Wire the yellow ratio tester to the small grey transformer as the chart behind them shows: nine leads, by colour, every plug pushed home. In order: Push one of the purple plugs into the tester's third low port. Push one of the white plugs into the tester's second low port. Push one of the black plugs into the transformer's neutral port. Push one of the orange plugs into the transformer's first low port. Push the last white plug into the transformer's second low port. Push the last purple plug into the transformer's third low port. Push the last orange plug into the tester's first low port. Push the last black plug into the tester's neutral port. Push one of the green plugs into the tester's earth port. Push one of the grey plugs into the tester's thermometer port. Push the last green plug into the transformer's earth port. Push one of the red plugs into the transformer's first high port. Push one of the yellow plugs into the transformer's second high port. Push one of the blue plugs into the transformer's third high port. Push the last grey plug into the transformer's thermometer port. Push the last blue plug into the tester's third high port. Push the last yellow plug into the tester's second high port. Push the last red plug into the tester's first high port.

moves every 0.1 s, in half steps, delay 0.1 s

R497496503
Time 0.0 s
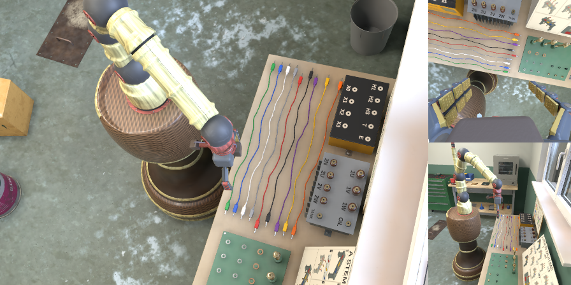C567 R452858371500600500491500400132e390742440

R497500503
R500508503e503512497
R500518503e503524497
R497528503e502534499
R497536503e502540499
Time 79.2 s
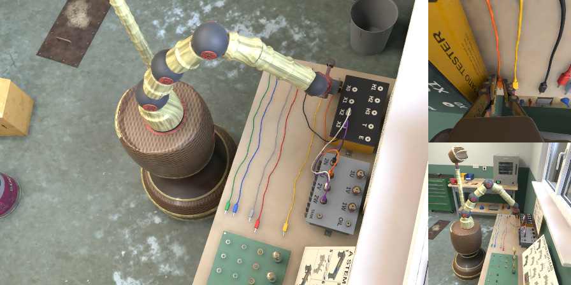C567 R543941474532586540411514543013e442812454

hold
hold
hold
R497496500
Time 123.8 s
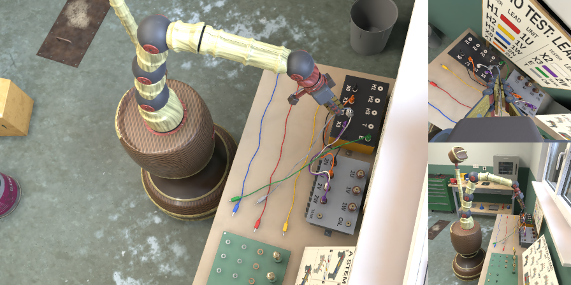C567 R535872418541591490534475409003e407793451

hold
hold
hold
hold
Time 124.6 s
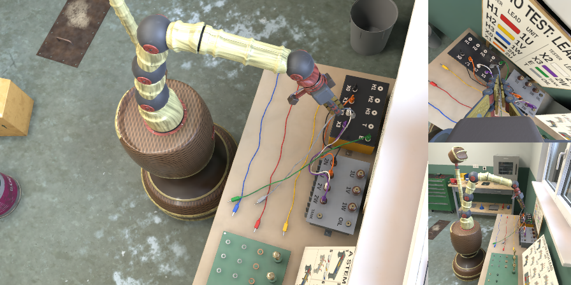C567 R535872418541591490534475409003e406793451

R496496501500498500500
R493496504498496501500
R482494513498492504500
R470490523497486505500
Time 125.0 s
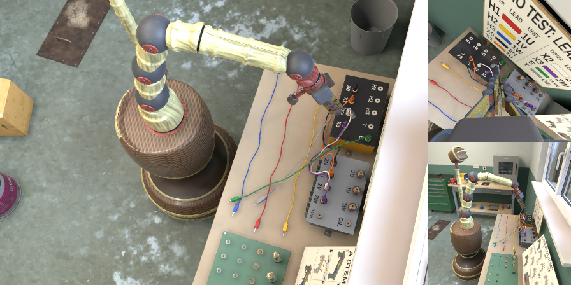C567 R534872418540591490536474410003e406793451

R453486534495478510500
R440484543493470514500
R436486549493468514500
R440494553494468515500
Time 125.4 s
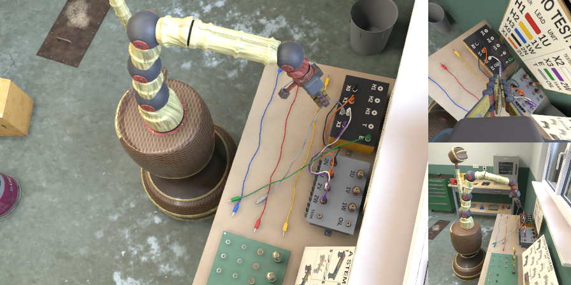C567 R524869426535593493553473420003e399791453

R453510556496468517500
R467528560497470518500
R478542563498472520500
R483552564500472518500
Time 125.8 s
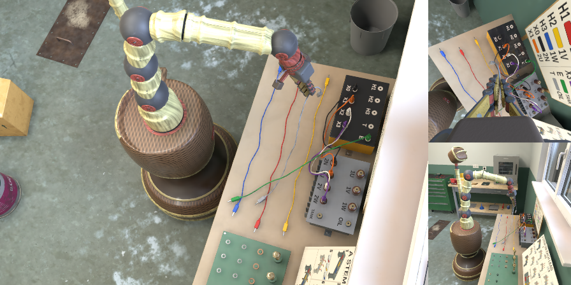C567 R515873439525597496573478435003e395790456

R486554564500474518500
R488556563501476517500
R491556557501478517500
R493558548502482514500
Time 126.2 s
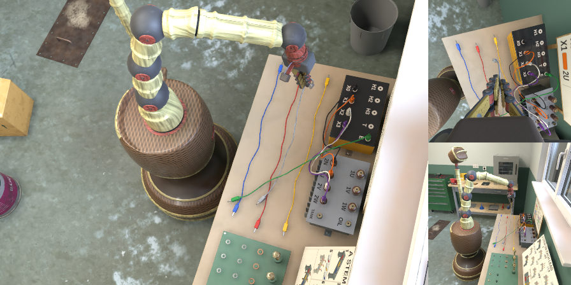C567 R513886453512599499586489450003e402792458

R498560538500486513500
R503560529502488512500
R504560517502492509500
R501558507502494506500
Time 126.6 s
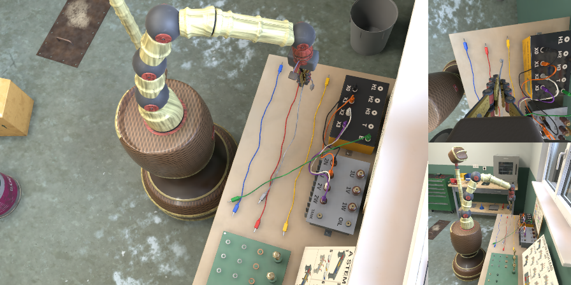C567 R513900461502600500592498460003e412795460

R494550490500496503500
R491546474500496500500
R489544465
R486546462500498500500
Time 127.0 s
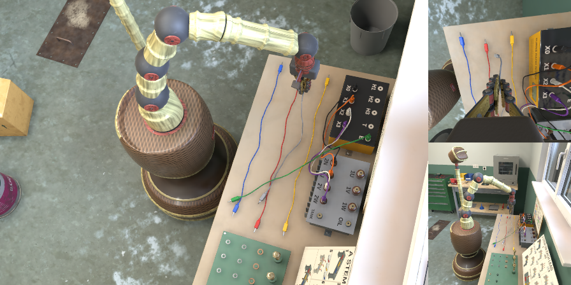C567 R512912458500600501593500463003e417798459

R486546459
R485550458500498500500
R485550458
R485548458499498498500
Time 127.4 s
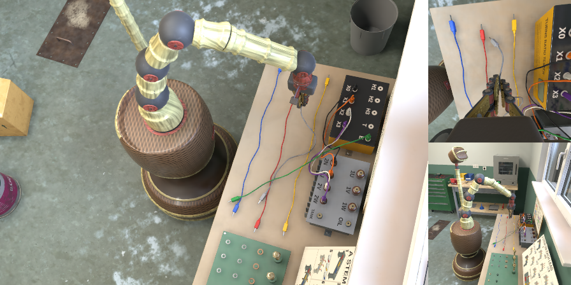C567 R510923450500600501593501464003e420799456

R484548459
R486548462
R488546468
R491544477
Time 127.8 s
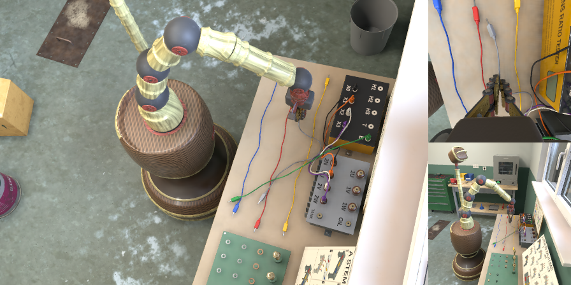C567 R507934441500600501594501465003e424802453

R494532484
R495520491
R496508495
R497502497
